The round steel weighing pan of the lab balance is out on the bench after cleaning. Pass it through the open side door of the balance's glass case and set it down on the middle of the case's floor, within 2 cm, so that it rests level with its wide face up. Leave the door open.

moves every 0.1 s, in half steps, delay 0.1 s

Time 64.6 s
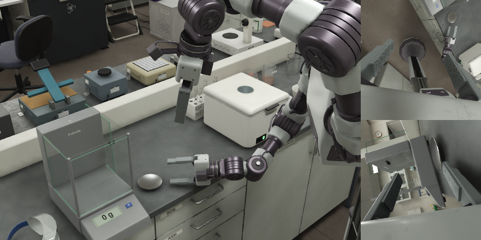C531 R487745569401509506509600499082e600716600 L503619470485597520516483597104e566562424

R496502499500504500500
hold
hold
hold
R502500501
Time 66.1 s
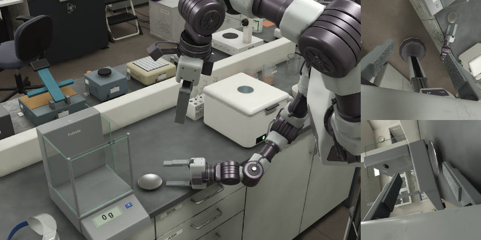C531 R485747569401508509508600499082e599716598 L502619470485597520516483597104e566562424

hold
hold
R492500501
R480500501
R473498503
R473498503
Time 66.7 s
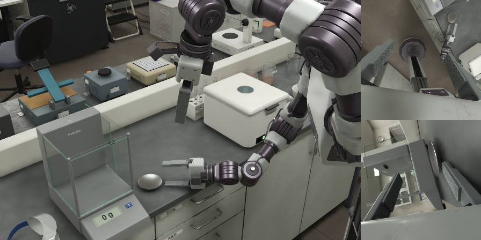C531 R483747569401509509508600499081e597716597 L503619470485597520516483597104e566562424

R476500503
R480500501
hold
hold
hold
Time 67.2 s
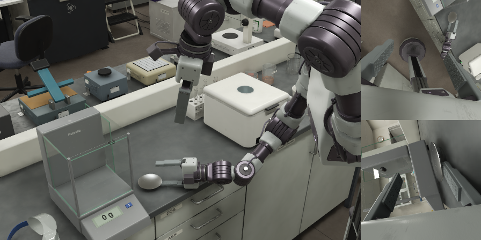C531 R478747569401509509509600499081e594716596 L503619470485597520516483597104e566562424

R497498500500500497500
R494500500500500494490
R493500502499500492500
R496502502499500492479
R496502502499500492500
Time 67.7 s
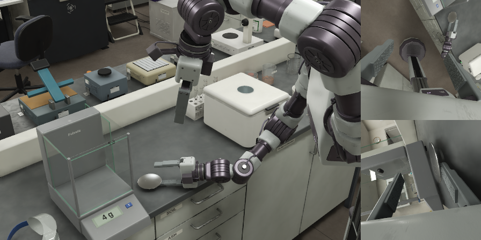C531 R476748570401514509514599499065e593715597 L502619470485597520516483597104e566562424

R497504500499500492483
R497502500498500493500
R498504499498500493482
R499504502499500492500
R499504502499500492483
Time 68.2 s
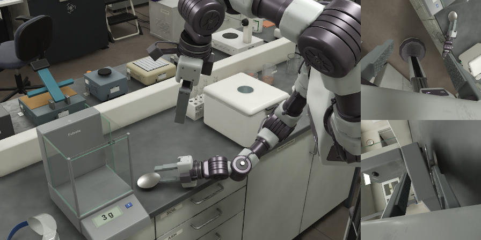C531 R475749570403521509521598498037e592715599 L502619470485597520516483597104e566562424

R500506500499500492500
R501508498499500492482
R502510501499500492500
R503510500499500492500
R503506500
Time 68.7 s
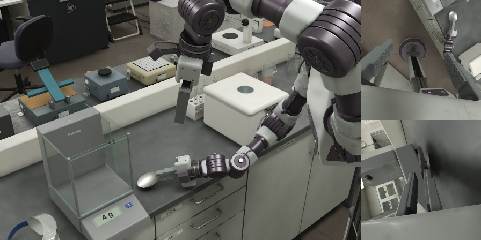C531 R475752570405528509528596498014e591714600 L502619470485597520516483597104e566562424

hold
hold
R502498501500500500486
hold
hold
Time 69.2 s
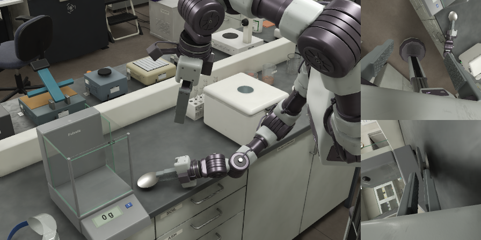C531 R475752570405529509529596497005e591714600 L502619470485597520516483597104e566562424

R503498500
hold
hold
hold
R503490500
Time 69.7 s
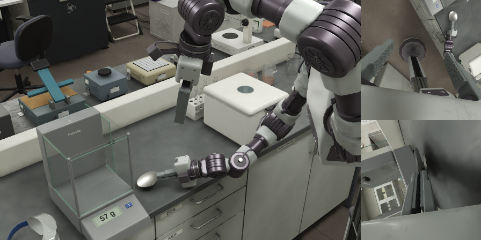C531 R475752570405529509529596497003e591714600 L502619470485597520516483597104e566562424

R503482500
R503478500
R500482500
R500486500
hold
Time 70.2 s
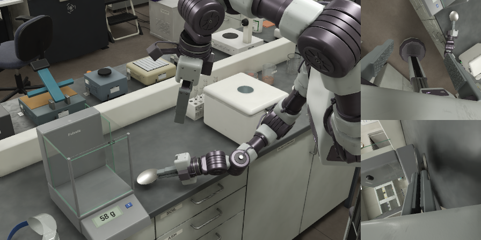C531 R475749570405529509529596497003e591713601 L502619470485597520516483597104e566562423

hold
R503498500
hold
R503488500
R501466498499498502500
R497438495499492502500
R491412489500482500500
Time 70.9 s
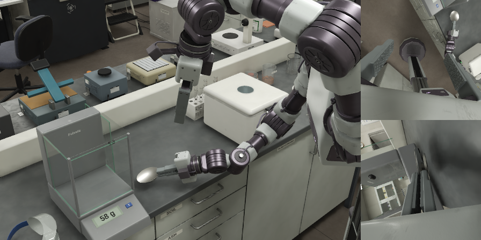C531 R475744570405529508529596497003e591712604 L502619470485597520516483597104e566562423

R483408485500470500500e476446575
R480420483500464500500e473434583
R482440484499460502500
R483454485499458502500
R486466488500456500500
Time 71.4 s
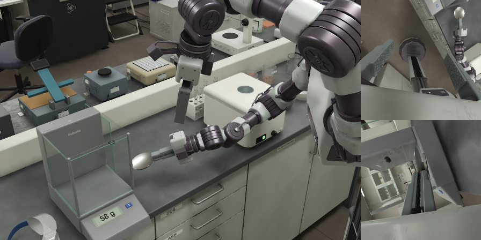C531 R470726566406529482528596505003e586697622 L502619471485597520516483597104e566562423

R488474489500456500500
R489482491500458500500
R491488492500458500500
R493492496501462498500
R494494498501470498500
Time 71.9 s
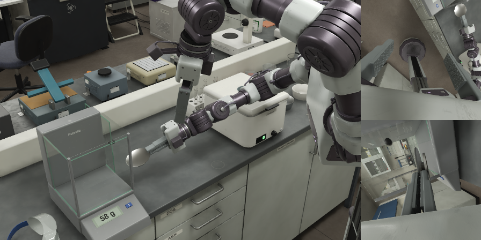C531 R467721563418529450524596515003e579686629 L502619471485597520516483597104e566562423

R491496492500480500500
R485500484499490502500
R473504473497498503500
R461510463495502506500
R453518456494504510500
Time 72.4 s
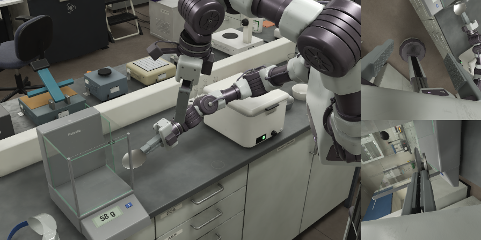C531 R463721561425528440522596518003e574685627 L503619471485597520516483597104e566562423

R449522455491506513500
R450526456491506513500
R452526461491506513500
R448524465491506513500
R442518473491506511500
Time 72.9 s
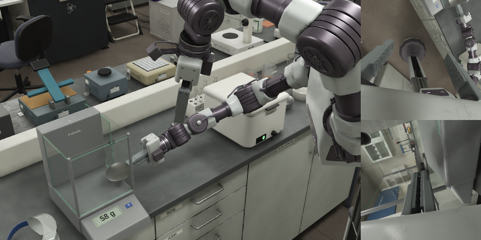C531 R449728549420515442512599509003e563695607 L502619470485597520516483597104e566562423

R441514480493504508500
R445510484
R454508486500502503500
R465508485
R477510487
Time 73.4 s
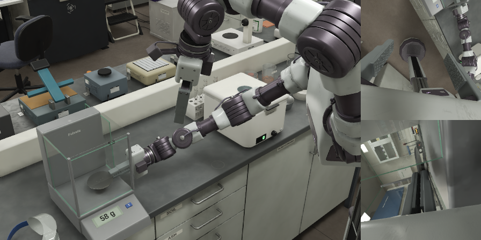C531 R435731545418508443507600505003e552694592 L502619470485597520516483597104e566562423

R485508490
R492504493
hold
hold
hold
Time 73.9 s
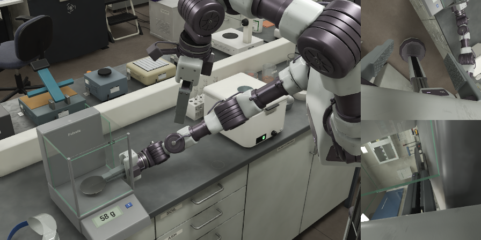C531 R430734542418509443507600505003e545691581 L502619470485597520516483597104e566562423

hold
hold
R506494500
R508494499
hold
R507494501
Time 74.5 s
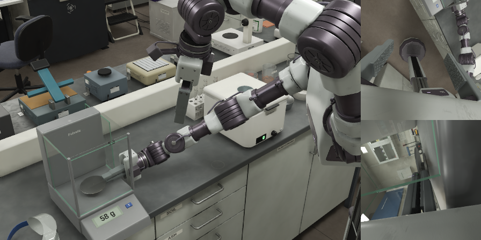C531 R431734542418509443507600505003e546691582 L502619470485597520516483597104e566562423

hold
hold
hold
R504496501500500500510
hold
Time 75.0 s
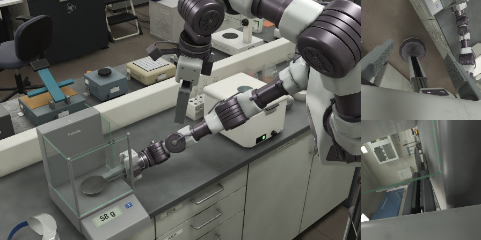C531 R431734542418509443507600505005e546691582 L502619470485597520516483597104e566562423

hold
R506496500
R506498500
R506500500
R506502500
